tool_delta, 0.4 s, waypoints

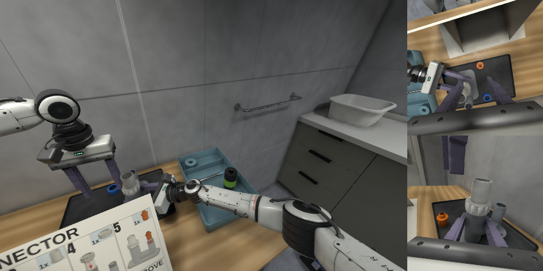R -270 492 355, -94 31 16, 17 0 99, 51. L -298 367 289, 0 100 0, -93 0 -37, 71. Base. Camera 567, 0 53 85, 100 0 0

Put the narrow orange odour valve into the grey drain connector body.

R500500500500500500479 L527529612499500495500 B500500500
